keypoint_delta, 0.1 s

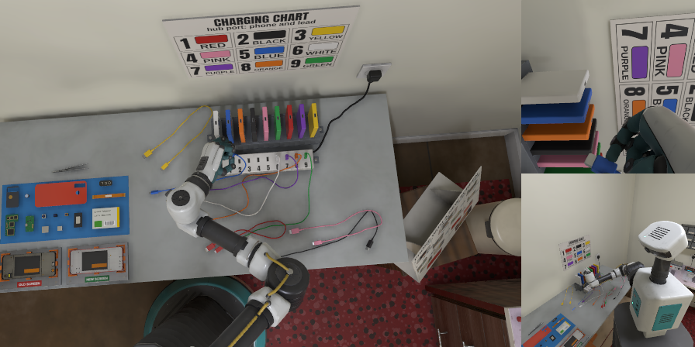R -82 1074 240, 72 64 27, -14 -24 96, 4, tips 17 33 106, 18 60 109, 7 45 65, -10 43 58, -22 41 52. Base. Camera 2091, -1 99 17, 100 1 0

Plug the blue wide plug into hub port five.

R542551498513485495515487487t500503499i501496498m500499501r500499500l501500501 B500500500
